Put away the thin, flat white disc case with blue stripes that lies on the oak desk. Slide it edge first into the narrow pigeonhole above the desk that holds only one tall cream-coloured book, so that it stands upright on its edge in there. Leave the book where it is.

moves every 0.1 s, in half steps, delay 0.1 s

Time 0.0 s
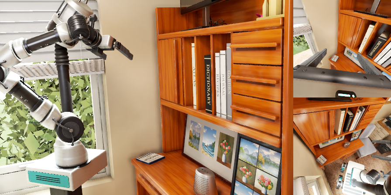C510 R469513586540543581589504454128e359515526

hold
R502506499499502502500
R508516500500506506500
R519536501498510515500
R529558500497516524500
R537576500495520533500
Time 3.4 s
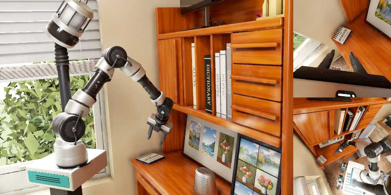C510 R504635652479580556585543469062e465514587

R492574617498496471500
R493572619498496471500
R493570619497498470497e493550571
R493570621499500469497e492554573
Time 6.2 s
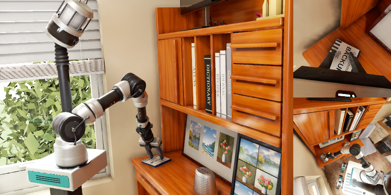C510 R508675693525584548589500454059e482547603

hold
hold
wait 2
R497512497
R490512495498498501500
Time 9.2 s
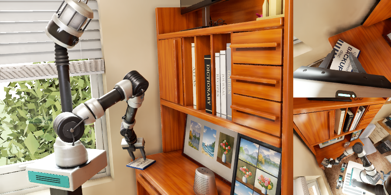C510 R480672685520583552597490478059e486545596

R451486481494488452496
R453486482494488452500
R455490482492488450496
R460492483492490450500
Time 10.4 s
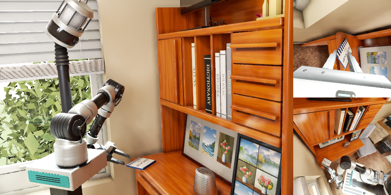C510 R461670676571549550558419498044e455556631

R479522485488500451500
R481528485488502451500e405596544
R483528486487502454500e406588536
R486526489489502464500e424572524
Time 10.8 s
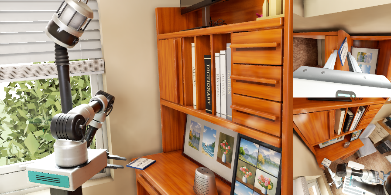C510 R457674674582531548533406504041e440571640

R491516492493502475500
R494512495496500485500
R497508497
R500504500499500496500
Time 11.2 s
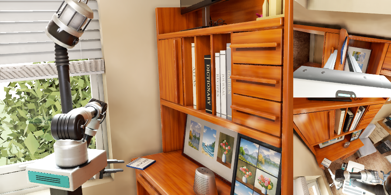C510 R456677672586520546518402508041e429581643

hold
hold
hold
R507502504501500496500e506516498
R517502510504500491500e510528497
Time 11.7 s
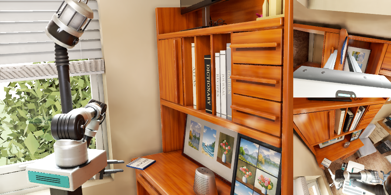C510 R456677672587519546517402509041e428583643

R536504517508500483500
R548504523512500478494
R558504527512500478500
R558504529509500481494
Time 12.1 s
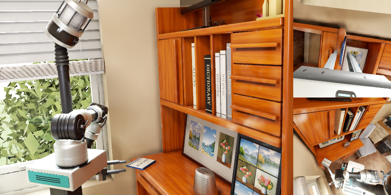C510 R461678675588511546509401505034e430588643

R551500525507500488500e501518498
R539500520e492510500
R522500512501500498500
R510500505
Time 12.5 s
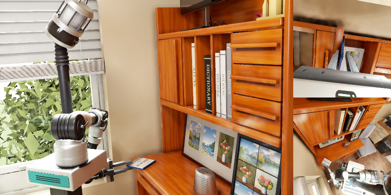C510 R469678679589500546500400500028e429593642

hold
R500500500500500500494
hold
R500500500500500500494
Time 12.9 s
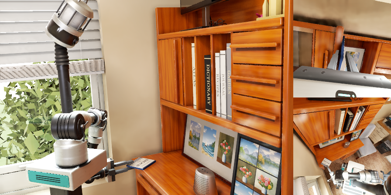C510 R470678680589500546500400500022e429593643

hold
R500500500500500500494
hold
R500500500500500500497
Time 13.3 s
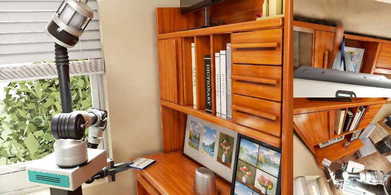C510 R471678680589500546500400500011e429593643

hold
R500498500500500500497
R500490500500500500497
R500480500500500500497
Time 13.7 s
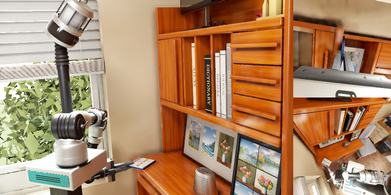C510 R471678680589500546500400500011e429593643

R500472500500500500497
R500472500
R500480500
hold
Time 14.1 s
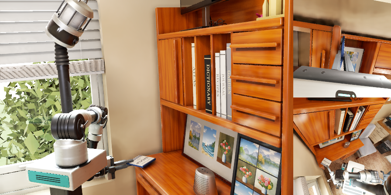C510 R470674680589501546500400500011e429589643

hold
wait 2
Re513508496
Re533510492
R500500500502500499497e545514489
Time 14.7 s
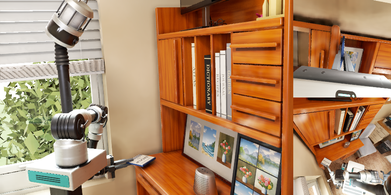C510 R470673680589500546500400500011e430588643

R501494496502502501500
R497484490507506504500e518486497
R496472480514510513500e502464501
R495462470521516521500e497440505
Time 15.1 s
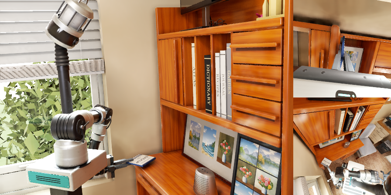C510 R470672679589501545501400499011e436589642

R496450464524520526500
R497444459527522530500
R500438458530524531500
R502436458532524532500
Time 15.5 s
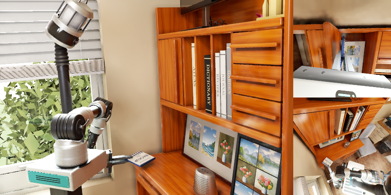C510 R470665674593508537515402486011e438578641

R502434458532524532500
R505430459530524531500
R507426460530522531500
R512422461530522531500
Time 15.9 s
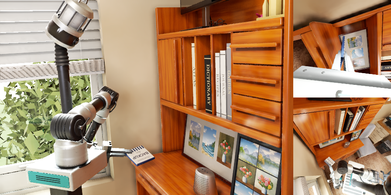C510 R470653666594523526531412464011e450560635

R516420462532524530500
R518416461532524530500
R522410462532524530500
R528406461532524530500
